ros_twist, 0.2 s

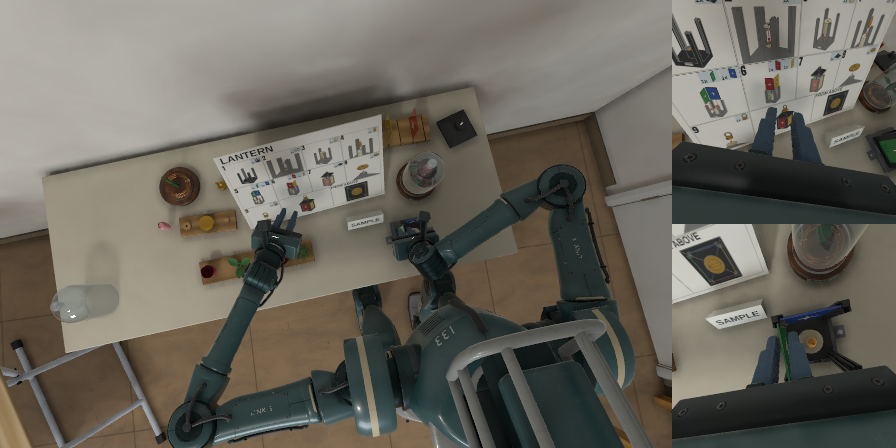R 338 33 877, 41 2 -91, 5 -100 0, 13. L 428 333 948, 69 -33 -64, -41 -91 2, 19. Base. Camera 278 237 1922, 11 -2 -99, -17 -99 0

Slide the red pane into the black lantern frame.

right_twist: {linear: {x: 0.005, y: 0.003, z: 0.084}, angular: {x: 0.00, y: 0.00, z: 0.00}}
right_gripper: {position: 0.017}
left_twist: {linear: {x: 0.000, y: 0.000, z: 0.000}, angular: {x: 0.00, y: 0.00, z: 0.00}}
left_gripper: {position: 0.019}
cmd_vel: {linear: {x: 0.000, y: 0.000}, angular: {z: 0.00}}
